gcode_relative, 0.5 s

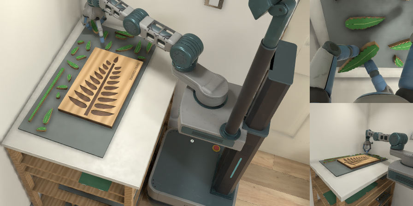R 729 -272 67, 4 -4 -100, 74 68 0, 21, tips 0 -19 158, 113 0 147, 0 21 158, -113 0 147. Base. Camera 91 1109 1491, 11 -58 -81, -95 -29 8

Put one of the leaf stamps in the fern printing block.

G91 G1 X-3.2 Y12.8 Z4.5 A0.0 B0.0 C1.0 S6.7
M100 (index) 0.5 0.0 0.3
M100 (ring) -0.5 0.0 0.3
